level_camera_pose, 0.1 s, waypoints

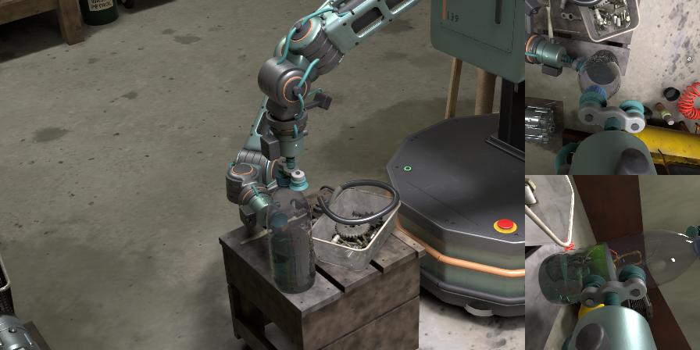R -46 955 1310, 41 0 -91, 0 -100 0, 0. L -17 806 1254, 0 100 -1, 47 -1 -88, 0. Camera 1353, -5 53 85, 100 9 0
R489739578541500409500400500000 L496701564500600499547499412000

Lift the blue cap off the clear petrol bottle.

R489739578541500409501400500000 L496702564501600497556497417000
